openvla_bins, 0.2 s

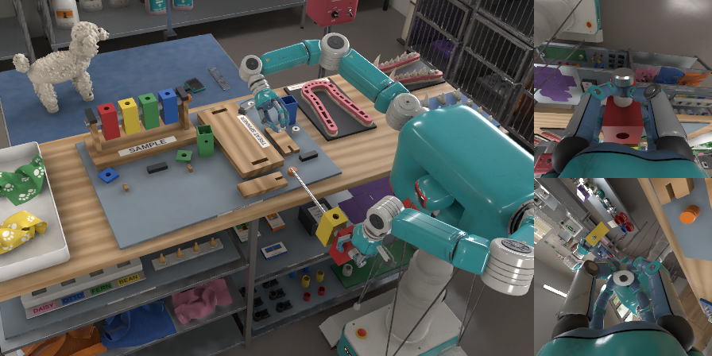R 40 -161 1695, 44 89 -16, 82 -32 47, 20, tips 0 -15 123, 16 0 123, 0 19 123, -18 0 122. L 239 202 1441, -19 55 81, -24 78 -58, 36, tips 0 10 121, 10 0 123, 0 -40 123, -40 0 122. Base. Camera 1256, 6 -72 -69

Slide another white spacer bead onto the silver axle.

129 162 98 110 161 108 10 128 128 128 128 128 128 128 128 128 128 128 128 128 128 128 128 128 128 43 128 128 128 128 128 128 128 128 128 128 128 128 128 128 128
